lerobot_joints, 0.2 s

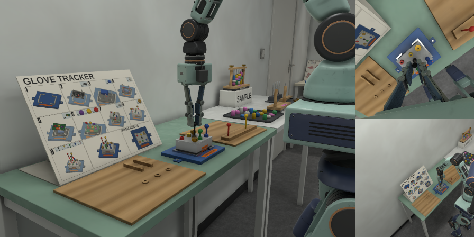R joints -7 25 -9 124 5 32 22, 424 -10 933, 0 -2 -100, -45 -89 2, 16. Torso joints 407. Base. Camera -53 812 1147, 54 -82 -22, -83 -55 1
{"j1.pos": -7.4, "j2.pos": 25.1, "j3.pos": -9.1, "j4.pos": 123.7, "j5.pos": 4.7, "j6.pos": 31.6, "j7.pos": 21.6, "grip.pos": 11, "t1.pos": 407.0, "forward.pos": 0.0, "left.pos": 0.0, "turn_left.pos": 0.0}

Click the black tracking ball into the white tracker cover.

{"j1.pos": -7.4, "j2.pos": 25.1, "j3.pos": -9.1, "j4.pos": 123.7, "j5.pos": 4.7, "j6.pos": 31.6, "j7.pos": 21.6, "grip.pos": 21, "t1.pos": 407.0, "forward.pos": 0.0, "left.pos": -0.1, "turn_left.pos": 0.0}
